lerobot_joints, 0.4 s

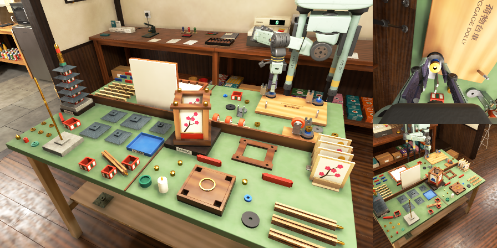R joints 93 99 -75 121 106 -98 -72, 566 -203 74, 0 0 -100, 98 22 0, 30. Torso joints 595. Base. Camera 1796 -100 642, -74 -38 -56, -43 90 -5
{"j1.pos": 92.5, "j2.pos": 99.0, "j3.pos": -74.7, "j4.pos": 121.0, "j5.pos": 105.8, "j6.pos": -98.3, "j7.pos": -71.7, "grip.pos": 25, "t1.pos": 595.2, "forward.pos": 0.0, "left.pos": 0.0, "turn_left.pos": 0.0}

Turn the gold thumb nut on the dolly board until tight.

{"j1.pos": 93.7, "j2.pos": 103.5, "j3.pos": -76.9, "j4.pos": 120.9, "j5.pos": 108.5, "j6.pos": -94.0, "j7.pos": -35.5, "grip.pos": 16, "t1.pos": 594.0, "forward.pos": 0.1, "left.pos": -0.2, "turn_left.pos": 0.0}
